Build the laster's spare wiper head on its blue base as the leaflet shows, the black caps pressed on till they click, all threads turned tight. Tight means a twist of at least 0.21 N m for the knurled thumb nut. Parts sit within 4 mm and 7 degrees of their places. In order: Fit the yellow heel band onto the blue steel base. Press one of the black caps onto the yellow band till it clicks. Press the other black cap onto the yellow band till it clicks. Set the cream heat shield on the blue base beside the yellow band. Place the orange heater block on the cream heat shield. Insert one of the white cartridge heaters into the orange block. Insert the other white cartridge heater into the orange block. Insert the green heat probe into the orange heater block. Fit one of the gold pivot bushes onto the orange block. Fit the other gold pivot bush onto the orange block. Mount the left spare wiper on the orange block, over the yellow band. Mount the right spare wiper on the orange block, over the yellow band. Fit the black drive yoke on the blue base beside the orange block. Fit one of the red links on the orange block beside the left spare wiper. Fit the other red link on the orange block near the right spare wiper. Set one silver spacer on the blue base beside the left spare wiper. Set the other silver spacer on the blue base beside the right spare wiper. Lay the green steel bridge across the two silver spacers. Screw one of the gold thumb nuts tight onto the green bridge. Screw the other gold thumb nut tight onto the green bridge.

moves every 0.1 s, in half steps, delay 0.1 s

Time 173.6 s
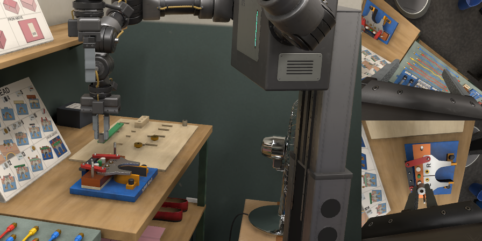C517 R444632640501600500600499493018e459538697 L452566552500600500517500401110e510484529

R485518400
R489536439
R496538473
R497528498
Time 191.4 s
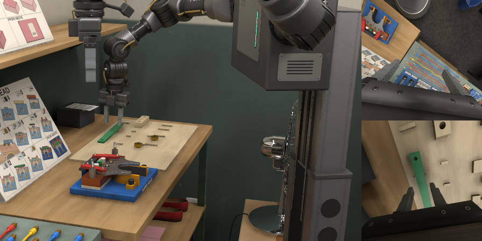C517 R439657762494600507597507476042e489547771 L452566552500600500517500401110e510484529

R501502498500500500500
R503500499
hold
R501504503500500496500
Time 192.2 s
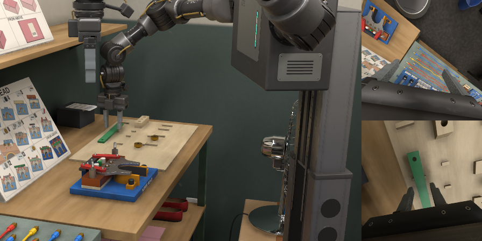C517 R439661762501600505597501476042e485550767 L452566552500600500517500401110e510484529

R501516503
R500510500
R500504500
hold
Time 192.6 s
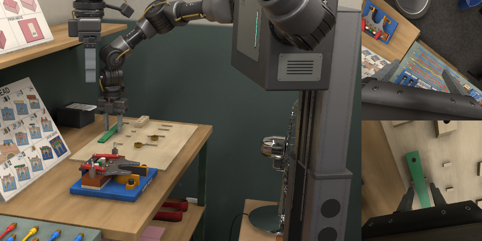C517 R440664762501600506597500476042e484553765 L452566552500600500517500401110e510484529

hold
R500500500500500500460
R500500500500500500460
R500500500500500500460
R501498498500500500471
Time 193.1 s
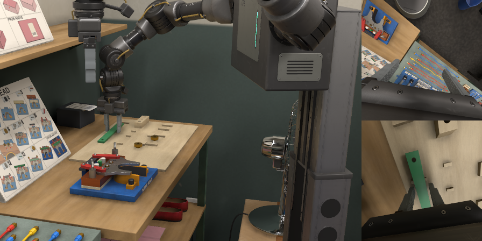C517 R439664763501600506597500476029e484553765 L452566552500600500517500401110e510484529

hold
hold
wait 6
R499474497502500508500
R500452488504500517500
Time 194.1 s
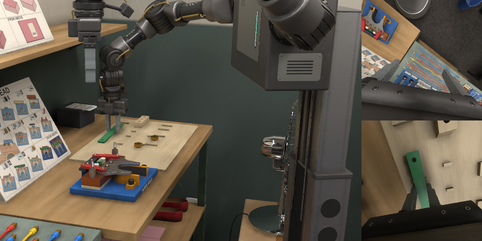C517 R440664762501600506597500476026e484553765 L452566552500600500517500401110e510484529

R504436460504500517500
R510434425501500510500
R508444391498500503500e481472485
R508462372496500495500e463482465
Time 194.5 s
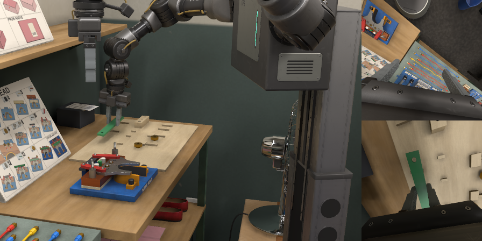C517 R440654755492599508596510476026e488546771 L452565552500600500517500401110e510484529

R508476365495500490500e447494442
R511478367494500487500e443498433
R512474366495500490500e445494429
R514476367495498492500e448498426
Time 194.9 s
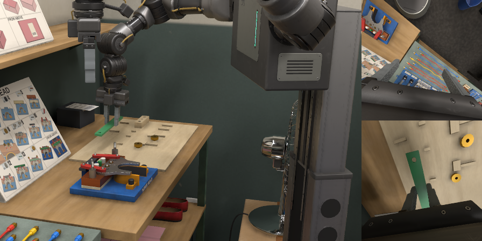C517 R442647730497600505597504475026e480544762 L452566551500600500517500401110e510484529

R511472367496498495500e451496424
R511472367e457498423
R511474364e458498416
R512476366497500501500e459498408
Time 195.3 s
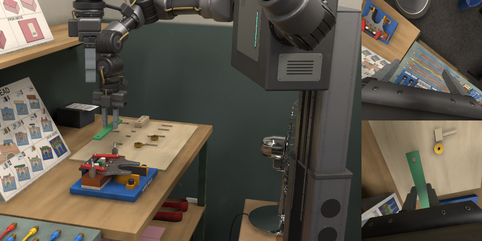C517 R444643704501600503597500476026e470543747 L452566552500600500517500401110e510484529

R511474367e465494406
R512472366496500500500e467492396
R513474368e472494392
R511476372497498501500e480494394
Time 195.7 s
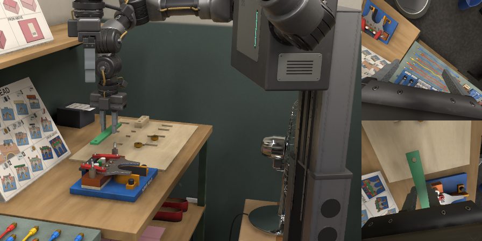C517 R446638677501600502597500476026e462543728 L452566552500600500517500401110e510484529

R510486381e486500396
R509496397497500501500e493504410
R506516435
R503526469
